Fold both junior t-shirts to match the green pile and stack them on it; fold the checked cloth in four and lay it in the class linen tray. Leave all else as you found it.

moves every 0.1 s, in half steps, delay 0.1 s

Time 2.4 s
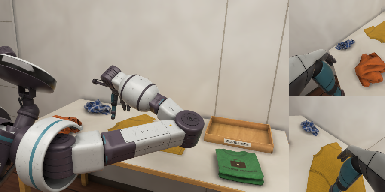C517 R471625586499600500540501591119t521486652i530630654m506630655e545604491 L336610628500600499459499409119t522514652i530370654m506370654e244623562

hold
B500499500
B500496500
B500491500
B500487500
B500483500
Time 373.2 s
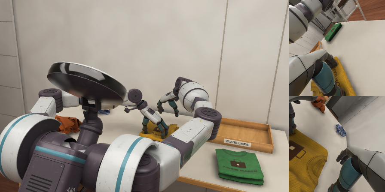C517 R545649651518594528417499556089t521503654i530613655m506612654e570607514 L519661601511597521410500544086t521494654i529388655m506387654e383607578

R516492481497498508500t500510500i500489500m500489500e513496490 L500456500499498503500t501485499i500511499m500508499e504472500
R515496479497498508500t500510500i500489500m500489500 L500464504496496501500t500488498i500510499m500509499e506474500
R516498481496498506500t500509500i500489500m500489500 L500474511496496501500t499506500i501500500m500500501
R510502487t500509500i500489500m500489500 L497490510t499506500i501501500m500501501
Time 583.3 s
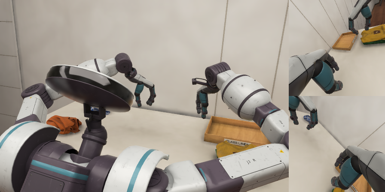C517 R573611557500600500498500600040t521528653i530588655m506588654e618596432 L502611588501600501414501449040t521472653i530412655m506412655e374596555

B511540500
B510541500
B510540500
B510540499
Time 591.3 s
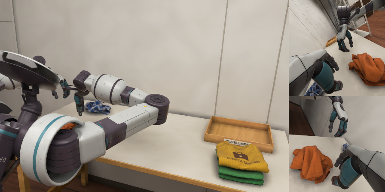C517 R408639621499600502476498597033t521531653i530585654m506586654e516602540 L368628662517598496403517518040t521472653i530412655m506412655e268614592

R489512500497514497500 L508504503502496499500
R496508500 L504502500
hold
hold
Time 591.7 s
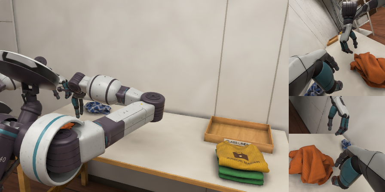C517 R405642621500600499486501599033t521531653i530585654m506586654e512600543 L370629663517598497403517515040t521472653i530412655m506412655e269614592

hold
hold
hold
R498510501503506501500
R496520501503514501500
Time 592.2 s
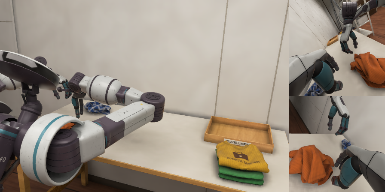C517 R405642621500600499486501599033t521531653i530585654m506586654e512600543 L370629663517598497403518515040t521472653i530412655m506412655e269614592

R494528502500516500500
R493530505500514500500
R497534503500510500500
R498534501e497512503
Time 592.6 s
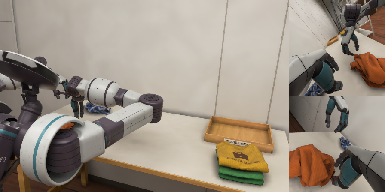C517 R404648622500600500497500600033t521531653i530585654m506586654e510603545 L370629663517598497403517515040t521472653i530412655m506412655e269614592

R498534501
R498532501502500499500
R500528500
R500522500
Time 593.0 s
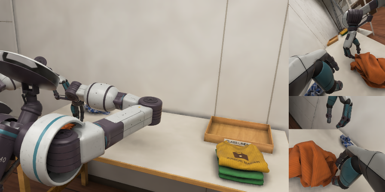C517 R404655622500600500499500600033t521531653i530585654m506586654e510607545 L370629663517598497403517515040t521472653i530412655m506412655e269615592

R500514500
hold
hold
hold
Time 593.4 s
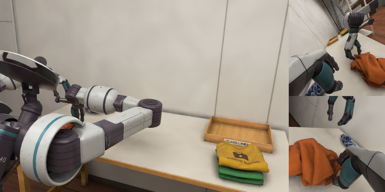C517 R404658622500600501499499600033t521531653i530585654m506586654e510609545 L370629663517598497403518515040t521472653i530412655m506412655e269615592

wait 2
Rt500503500i500497500m500497500
Rt500504500i500495500m500495500
Rt500504500
Rt500504500i500495500m500495500
Rt500503500i500495500m500495500
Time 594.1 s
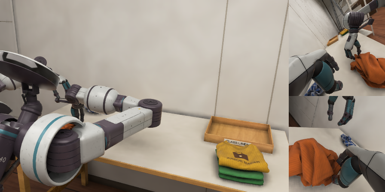C517 R404658622500600501499499600025t521535653i530581655m506581654e510609545 L370629663517598497403518515040t521472653i530412655m506412655e269615592

Rt500503500i500495500m500495500
Rt500503500i500495500m500495500
Rt500504500i500495500m500495500
Rt500504500i500495500m500495500
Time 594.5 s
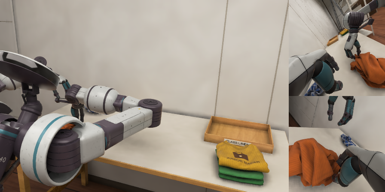C517 R404658622500600501499499600016t522539653i530575655m506575654e510609545 L370629663517598497403518515040t521472653i530412655m506412655e269615592

Rt500504500i500495500m500495500
Rt500504500i500495500m500495500
Rt500504500i500494500m500495500
Rt499504500i500494500m500495500
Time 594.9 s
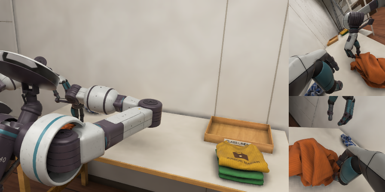C517 R404658622500600501499499600005t522543653i530569655m506569654e510609545 L370629663517598497403518515040t521472653i530412655m506412655e269615592

Rt499504500i500494500m500495500
Rt500504500i500494499m500495500
Rt500505500m500495500
Rt500506500
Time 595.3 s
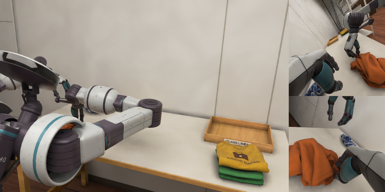C517 R404658622500600501499499600000t521545654i530564655m506563655e510609545 L370629663517598497403518515040t521472653i530412655m506412655e269615592

Rt501506498i499494498m500499499
Rt502514496i499489496m500496498
Rt502521493i499485494m501495497
Rt503523492i499484494m501494498
